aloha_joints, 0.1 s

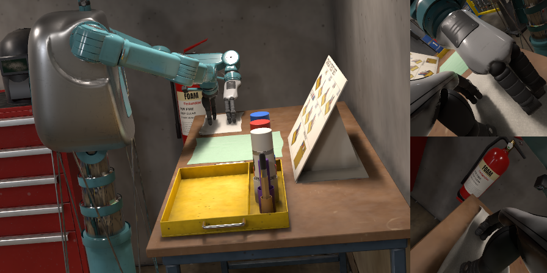R joints 70 -11 -92 57 72 -42 -7, 450 193 22, 0 0 -100, 27 96 0, 56, tips 15 11 124, 21 82 125, 4 83 126. L joints 59 21 -45 50 83 -88 -91, 526 172 20, 0 0 -100, 27 96 0, 56, tips 15 -11 125, 21 -82 126, 4 -82 126. Torso joints 347. Base. Camera 57 -2095 595, 15 95 -27, 98 -19 -12
[1.023, 0.359, -0.793, 0.871, 1.448, -1.527, -1.584, 0.58, 0.015, -0.011, 0.125, 0.021, -0.082, 0.126, 0.004, -0.082, 0.126, 1.228, -0.184, -1.611, 0.986, 1.255, -0.726, -0.116, 0.59, 0.015, 0.011, 0.124, 0.021, 0.082, 0.125, 0.004, 0.083, 0.126, 0.347, 0.000, 0.000, 0.000]

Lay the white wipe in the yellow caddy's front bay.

[1.010, 0.354, -0.790, 0.856, 1.446, -1.508, -1.608, 0.58, 0.015, -0.011, 0.125, 0.021, -0.082, 0.125, 0.004, -0.082, 0.125, 1.211, -0.193, -1.613, 0.957, 1.257, -0.712, -0.139, 0.59, 0.015, 0.011, 0.124, 0.021, 0.082, 0.125, 0.004, 0.082, 0.125, 0.347, 0.000, 0.000, 0.000]
